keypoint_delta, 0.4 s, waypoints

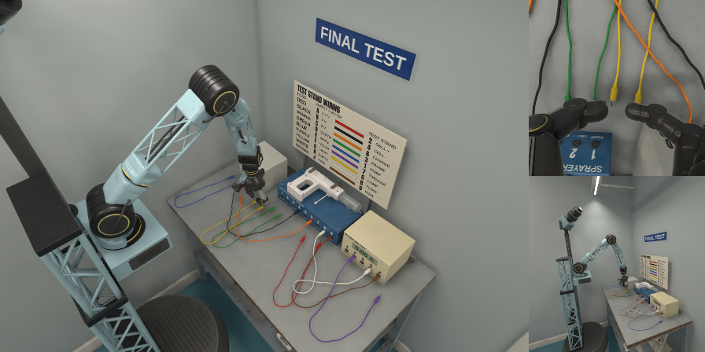R -91 1240 1137, 3 100 3, -66 0 75, 20, tips 0 -23 158, 30 124 157, 0 20 160, -30 124 157. Camera 1326, -3 69 72, 100 4 0

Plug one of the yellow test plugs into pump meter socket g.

R498579498503499497497499504t500500500i500500500m500500500r500500500
